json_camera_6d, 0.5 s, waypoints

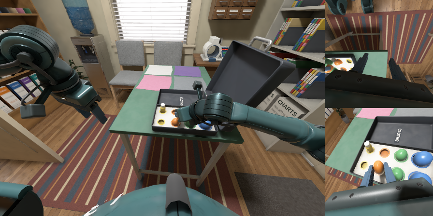R 80 24 476, -28 11 95, 93 -23 30, 28. L -220 28 355, 5 64 76, -93 -24 27, 60. Base. Head 6 40. Camera 419, 0 -76 -65
{"right": {"position": [0.080, 0.024, 0.476], "rotation": [-0.249, -0.968, 0.041, 0.928, -0.226, 0.297], "gripper": 0.028}, "left": {"position": [-0.220, 0.028, 0.355], "rotation": [-0.351, 0.728, -0.589, -0.935, -0.236, 0.265], "gripper": 0.060}, "base": [0.000, 0.000, 0.000], "head": [0.098, 0.701]}

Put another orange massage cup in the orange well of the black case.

{"right": {"position": [0.077, -0.014, 0.534], "rotation": [-0.037, -0.996, 0.085, 0.998, -0.032, 0.062], "gripper": 0.026}, "left": {"position": [-0.220, 0.028, 0.355], "rotation": [-0.351, 0.728, -0.589, -0.935, -0.236, 0.266], "gripper": 0.060}, "base": [0.000, 0.000, 0.000], "head": [0.098, 0.702]}
